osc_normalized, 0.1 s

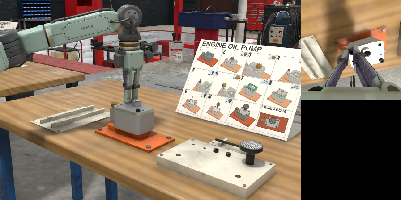R 727 299 118, 0 -1 -100, 17 -99 1, 10. Base. Camera 334 -716 420, 40 87 -28, 91 -41 1

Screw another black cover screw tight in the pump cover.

[0.000, 0.000, 0.000, -0.001, 0.000, 0.331, 0.57, 0.000, 0.000, 0.000]
